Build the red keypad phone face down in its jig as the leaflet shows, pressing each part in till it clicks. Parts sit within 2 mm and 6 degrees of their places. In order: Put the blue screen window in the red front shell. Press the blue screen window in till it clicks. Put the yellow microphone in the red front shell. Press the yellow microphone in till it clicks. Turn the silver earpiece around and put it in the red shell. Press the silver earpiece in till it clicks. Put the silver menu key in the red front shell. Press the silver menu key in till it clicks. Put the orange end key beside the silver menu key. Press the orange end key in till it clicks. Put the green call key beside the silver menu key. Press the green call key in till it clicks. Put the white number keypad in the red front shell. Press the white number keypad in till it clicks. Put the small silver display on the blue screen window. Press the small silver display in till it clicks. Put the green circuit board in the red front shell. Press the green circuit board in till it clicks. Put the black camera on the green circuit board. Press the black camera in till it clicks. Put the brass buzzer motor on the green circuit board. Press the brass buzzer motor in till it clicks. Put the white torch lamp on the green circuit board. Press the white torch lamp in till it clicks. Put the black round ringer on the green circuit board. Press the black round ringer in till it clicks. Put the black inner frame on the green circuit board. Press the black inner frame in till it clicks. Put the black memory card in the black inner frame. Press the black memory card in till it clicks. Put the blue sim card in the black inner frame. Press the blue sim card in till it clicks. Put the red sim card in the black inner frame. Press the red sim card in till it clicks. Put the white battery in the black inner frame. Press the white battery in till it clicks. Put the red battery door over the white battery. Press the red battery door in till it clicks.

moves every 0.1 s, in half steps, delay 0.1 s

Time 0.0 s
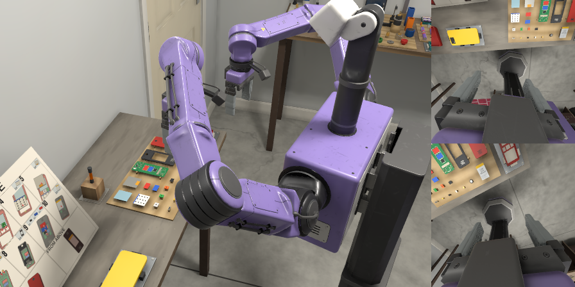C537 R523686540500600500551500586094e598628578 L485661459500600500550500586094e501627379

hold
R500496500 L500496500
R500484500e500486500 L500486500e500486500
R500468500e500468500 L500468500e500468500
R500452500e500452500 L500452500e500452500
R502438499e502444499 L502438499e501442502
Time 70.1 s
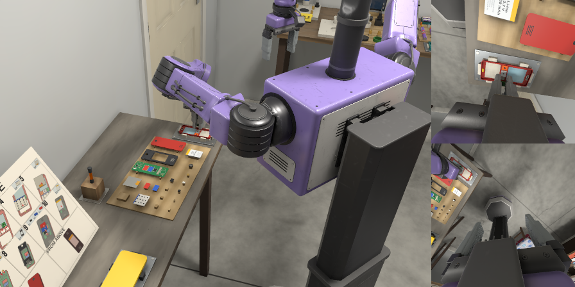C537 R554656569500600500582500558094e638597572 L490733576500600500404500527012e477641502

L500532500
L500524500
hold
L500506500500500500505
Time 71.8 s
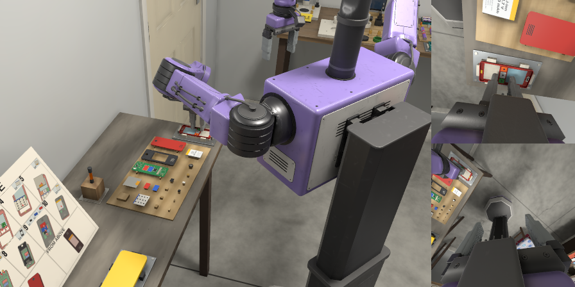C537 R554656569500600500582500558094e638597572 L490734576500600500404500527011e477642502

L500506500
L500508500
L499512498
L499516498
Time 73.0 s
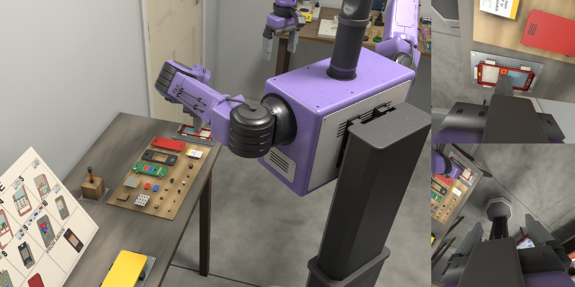C537 R554656568500600500582500558094e638597572 L490737576500600501404500527000e478644503

L499486498
L500474500
L500466500
L498464494
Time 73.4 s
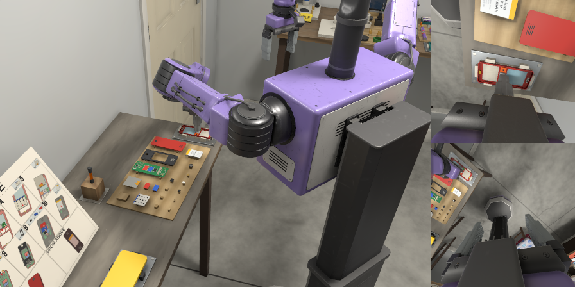C537 R554656569500600500582500558094e638597572 L490734577500600500404500527000e477642502

L487462469
L475462442500500500540
L459464411500498500540
L451470390500500500540
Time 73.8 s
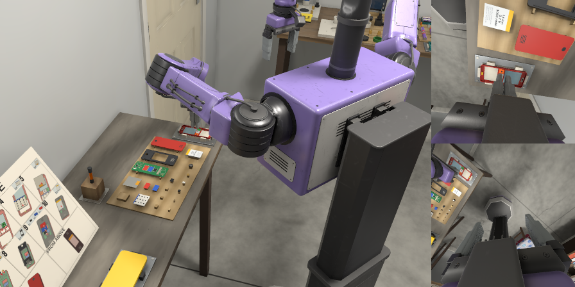C537 R554656569500600500582500558094e638597572 L486728569500600501404500527037e470635495

L449478376
L446484373
L448486375
L448488375497502500500
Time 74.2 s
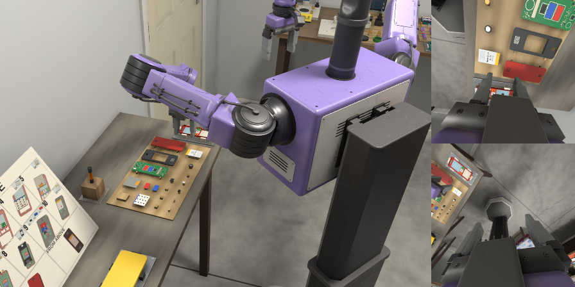C537 R554656569500600500582500558094e638597572 L477724548500600501404499527047e458628477

L448490375
L446492373
L445494374
L445494374498502501500
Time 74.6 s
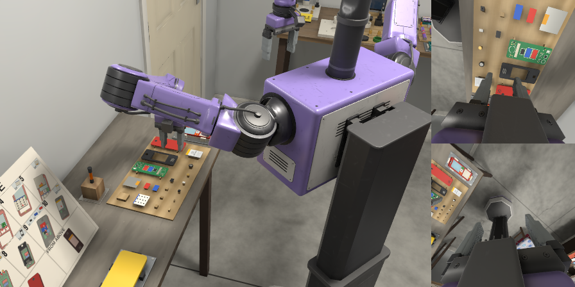C537 R554656569500600500582500558094e638597572 L468722527500600501404500528047e452626456

L448498375
L448502375
L449512376497502500500
L448522382
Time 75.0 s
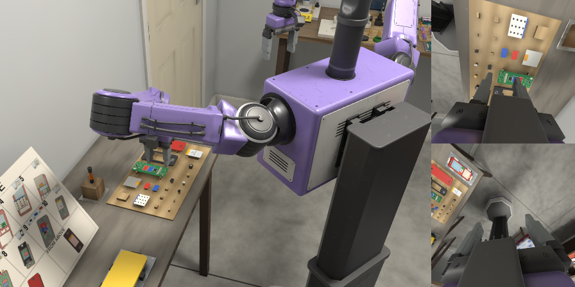C537 R554656569500600500582500558094e638597572 L459722507499600501404499528047e453629432

L451534392
L458542406
L468548429
L479550451
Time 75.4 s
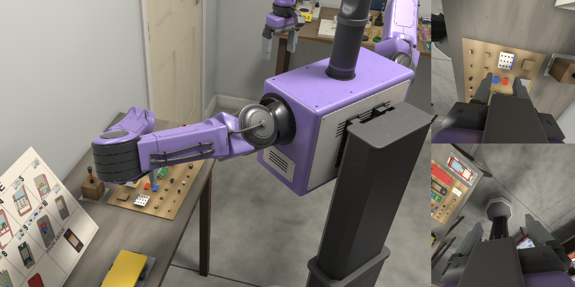C537 R554656568500600500582500558094e638597572 L452728490500600501404500529047e458641412

L487536472
L495520486
hold
hold
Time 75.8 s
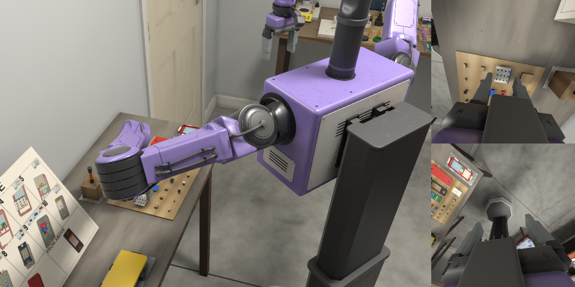C537 R554656569500600500582500558094e638597572 L450733487500600500404500529047e459644410

hold
L500508500
L500518500
L500526500
L500528500
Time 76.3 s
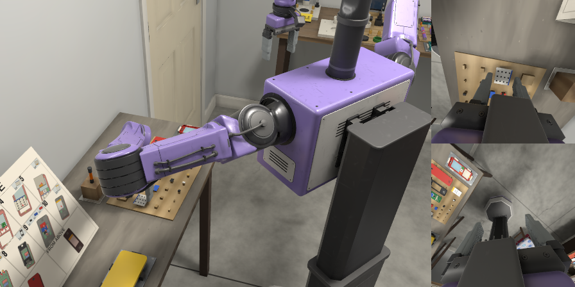C537 R554656569500600500582500558094e638597572 L451735487500600500404500529047e459643411

L500520500
hold
hold
L500500500500502500497
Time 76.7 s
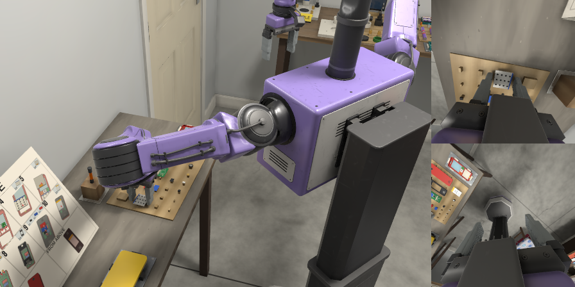C537 R554656569500600500582500558094e638597572 L450738487500600500404500529047e457640415

hold
L500500500500500500497
hold
L500500500500500500497
